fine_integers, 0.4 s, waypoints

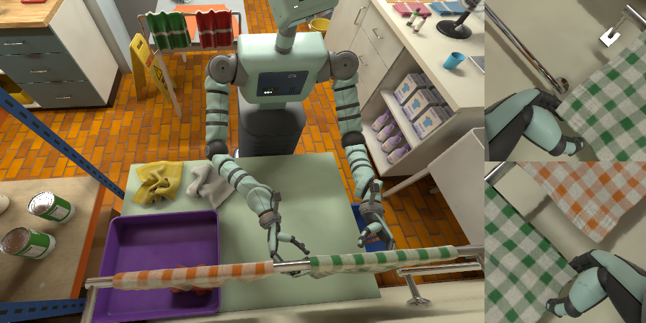R 738 -54 1107, 61 78 10, 79 -61 0, 39, tips 13 14 104, 18 65 105, 4 65 105. L 731 132 1107, 61 -79 10, -79 -61 1, 39, tips 13 -14 104, 18 -65 105, 3 -66 105. Base. Camera 790 -212 1716, -50 5 -86, 8 100 1
73772,-5352,110731,-15799,-7665,-17444,3886,1273,1371,10443,1753,6529,10520,392,6505,10497,73133,13193,110694,15829,-7698,17396,3882,1254,-1399,10430,1791,-6530,10512,341,-6552,10529,0,0,0

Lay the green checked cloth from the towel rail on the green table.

72964,-5804,111510,-15812,-7701,-17431,2934,1279,1668,10445,1751,6281,10521,393,6266,10522,72284,13618,111656,15817,-7702,17397,3013,1257,-1658,10433,1789,-6282,10513,344,-6306,10526,8,10,3
